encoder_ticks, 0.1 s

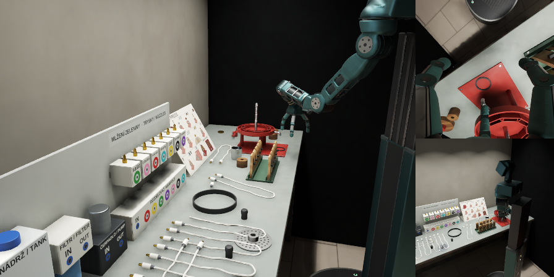R joints 64 35 70 -41 -115 -83, 227 -443 141, 1 0 -100, 100 8 1, 140, tips 0 -78 153, 68 39 153, -68 39 153. Torso joints 813. Base. Camera 793 1314 637, -5 -96 -29, -100 6 -1
2771,2448,2842,1581,738,1103,140,0,-78,153,68,39,153,-68,39,153,813,0,0,2048

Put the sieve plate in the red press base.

2694,2416,2920,1573,739,1025,123,0,-69,153,59,34,153,-59,34,153,813,0,0,2048
